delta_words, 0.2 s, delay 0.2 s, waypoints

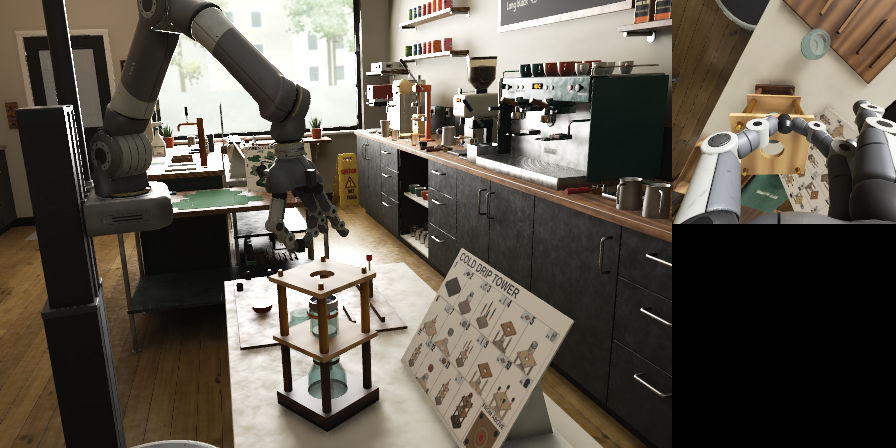R -90 315 1123, 4 100 4, 71 -5 70, 15, tips 0 -19 175, 30 99 175, 0 20 177, -30 102 174. Base. Camera 1427, -1 25 97, 100 4 0

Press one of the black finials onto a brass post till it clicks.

R right 15 up 21 near 45 tipnear 1 close 15t500527487i500500500m500458477r500506496 B500500500
